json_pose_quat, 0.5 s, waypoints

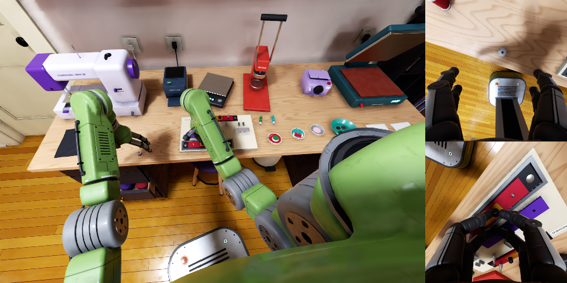R 518 -159 42, 6 -12 -99, 89 45 0, 9, tips 18 -13 146, 18 12 146, -18 6 144, -18 -7 144. L 535 147 95, 0 0 -100, 0 -100 0, 126, tips 18 74 147, 18 -74 147, -18 -74 147, -18 74 147. Camera 98 -26 689, 51 -21 -84, -37 -93 0
{"right": {"position": [0.518, -0.159, 0.042], "rotation": [0.059, 0.521, 0.851, -0.035], "gripper": 0.009, "thumb": [0.018, -0.013, 0.146], "index": [0.018, 0.012, 0.146], "middle": [-0.018, 0.006, 0.144], "ring": [-0.018, -0.007, 0.144]}, "left": {"position": [0.535, 0.147, 0.095], "rotation": [0.000, -1.000, 0.000, 0.001], "gripper": 0.126, "thumb": [0.018, 0.074, 0.147], "index": [0.018, -0.074, 0.147], "middle": [-0.018, -0.074, 0.147], "ring": [-0.018, 0.074, 0.147]}}

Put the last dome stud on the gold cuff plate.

{"right": {"position": [0.521, -0.156, 0.046], "rotation": [0.063, 0.384, 0.921, -0.027], "gripper": 0.008, "thumb": [0.018, -0.014, 0.146], "index": [0.018, 0.013, 0.146], "middle": [-0.018, 0.007, 0.144], "ring": [-0.018, -0.008, 0.144]}}
